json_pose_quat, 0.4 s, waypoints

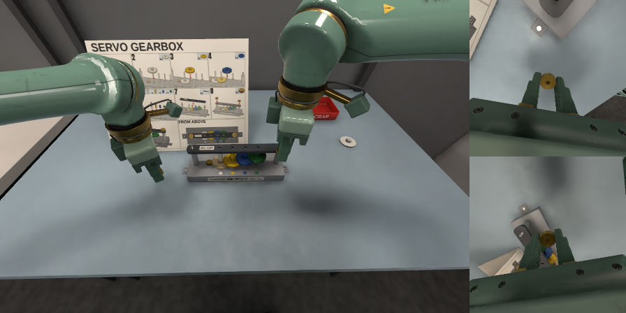R 458 -148 136, 0 0 -100, -94 34 0, 24. L 485 137 75, -1 0 -100, -93 -36 1, 24. Base. Head -8 49. Camera 216 -11 413, 65 -9 -75, -14 -99 0
{"right": {"position": [0.458, -0.148, 0.136], "rotation": [0.000, 0.576, -0.818, 0.002], "gripper": 0.024}, "left": {"position": [0.485, 0.137, 0.075], "rotation": [0.004, 0.824, -0.567, -0.006], "gripper": 0.024}, "base": [0.000, 0.000, 0.000], "head": [-0.139, 0.854]}

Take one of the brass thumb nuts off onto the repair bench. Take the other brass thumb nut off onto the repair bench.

{"right": {"position": [0.426, -0.136, 0.126], "rotation": [0.000, 0.172, -0.985, 0.002], "gripper": 0.000}, "left": {"position": [0.484, 0.137, 0.023], "rotation": [0.003, 0.666, -0.746, -0.001], "gripper": 0.000}}
